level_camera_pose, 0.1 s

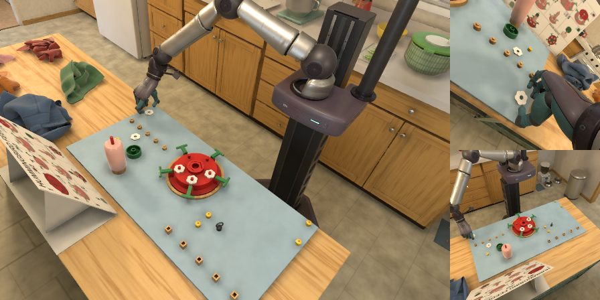R -251 818 1024, 0 100 0, -60 0 -80, 30, tips 16 16 107, 16 78 108, 6 44 74, -10 40 66, -21 39 59. Base. Camera 843, 6 71 71, 100 -9 0
R437704506500600500440500420030t500500500i500500500m500500500r500500500l500500500 B500500500

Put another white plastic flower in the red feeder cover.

R437705506i500500499r500500499
